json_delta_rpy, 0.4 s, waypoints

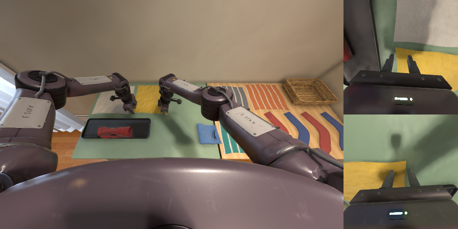R 551 59 806, 1 14 -99, -100 3 0, 37. L 559 276 806, 1 -1 -100, 100 -4 1, 37. Base. Head 0 60. Camera 124 2 1509, 49 0 -87, 0 -100 0

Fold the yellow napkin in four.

{"right": {"position": {"x": -0.9, "y": -1.6, "z": -10.8}}, "left": {"position": {"x": 0.2, "y": 0.2, "z": -11.0}}, "head": {"pan": 0.0, "tilt": -0.1}}
